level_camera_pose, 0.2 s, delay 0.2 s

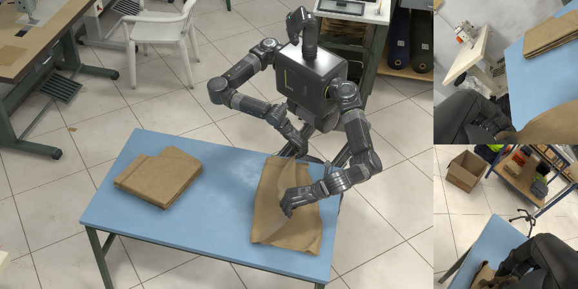R 334 1474 1469, 0 100 0, 95 0 -31, 0, tips 13 47 121, 23 56 125, 2 58 125, -13 51 121, -28 53 110. L 249 1354 1066, -17 98 2, 98 17 -11, 0, tips 18 -45 122, 22 -58 126, 5 -54 124, -12 -49 122, -28 -51 109. Base. Camera 1565, -1 70 72, 100 1 0
R584868617500600500595500469000t500500500i500500500m500500500r500500500l500500500 L562839517483598502598517489000t500500500i500500500m500500500r500500500l500500500 B500500500

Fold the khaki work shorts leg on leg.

R586871617t508533479i496476488m502487494 L571847514t504466478i497528487m500510495l500499500
